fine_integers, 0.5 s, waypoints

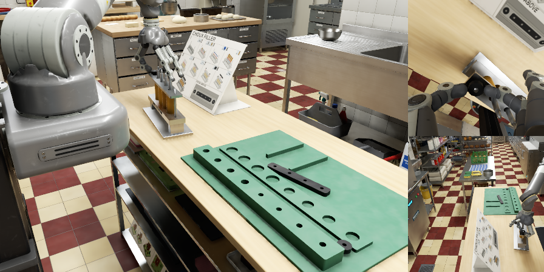R 498 606 1002, 1 -2 -100, 51 -86 2, 30, tips 0 -28 158, 30 101 174, 0 25 160, -30 99 175. Base. Camera -19 -650 1375, 46 78 -44, 86 -51 0
49753,60624,100209,30087,8271,0,2996,0,-2823,15790,3034,10146,17353,0,2503,16021,-3034,9943,17508,0,0,0

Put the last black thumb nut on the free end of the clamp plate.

50264,58288,106158,30141,8146,30,4350,0,-3423,15790,3034,12354,15788,0,3203,16021,-3034,12315,15736,0,-3,4
